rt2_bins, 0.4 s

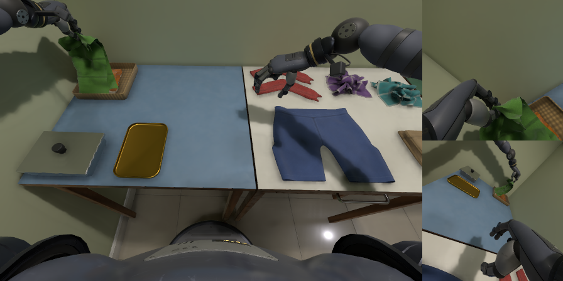R 559 -191 123, 4 13 -99, 26 96 14, 60, tips 15 9 124, 24 84 125, 6 84 125, -10 40 66, -22 39 59. L 754 467 207, 40 9 -91, -91 -2 -41, 0, tips 16 -36 125, 25 -49 125, 7 -47 126, -10 -43 56, -22 -42 51. Base. Head 0 57. Camera 120 0 507, 54 0 -84, 0 -100 0

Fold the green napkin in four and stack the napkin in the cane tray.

0 128 128 128 128 128 128 94 128 128 128 128 128 128 128 128 128 128 128 128 128 128 128 129 128 128 128 128 128 254 128 128 128 128 128 128 128 128 128 128 128 128 128 128 128 128 128 128 128 128
